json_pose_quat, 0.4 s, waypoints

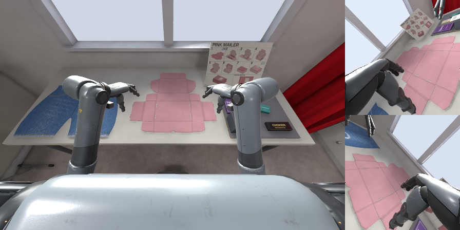R 466 -195 218, 7 6 -100, 87 48 9, 89, tips 17 -5 124, 28 98 126, 6 102 125, -18 103 121. L 477 215 215, 7 -6 -100, -88 47 -9, 89, tips 17 5 124, 28 -100 125, 6 -101 125, -18 -103 121. Base. Camera 118 0 666, 52 0 -85, 0 -100 0
{"right": {"position": [0.466, -0.195, 0.218], "rotation": [0.014, 0.509, 0.860, 0.042], "gripper": 0.089, "thumb": [0.017, -0.005, 0.124], "index": [0.028, 0.098, 0.126], "middle": [0.006, 0.102, 0.125], "ring": [-0.018, 0.103, 0.121]}, "left": {"position": [0.477, 0.215, 0.215], "rotation": [0.013, -0.511, 0.858, -0.043], "gripper": 0.089, "thumb": [0.017, 0.005, 0.124], "index": [0.028, -0.100, 0.125], "middle": [0.006, -0.101, 0.125], "ring": [-0.018, -0.103, 0.121]}, "base": [0.000, 0.000, 0.000]}

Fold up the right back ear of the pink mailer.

{"right": {"position": [0.474, -0.204, 0.164], "rotation": [0.025, 0.326, 0.942, 0.078], "gripper": 0.084, "thumb": [0.017, 0.001, 0.125], "index": [0.029, 0.098, 0.126], "middle": [0.006, 0.100, 0.125], "ring": [-0.018, 0.100, 0.121]}, "left": {"position": [0.473, 0.204, 0.162], "rotation": [0.023, -0.327, 0.941, -0.081], "gripper": 0.085, "thumb": [0.017, 0.004, 0.124], "index": [0.028, -0.098, 0.125], "middle": [0.006, -0.100, 0.125], "ring": [-0.018, -0.100, 0.121]}}
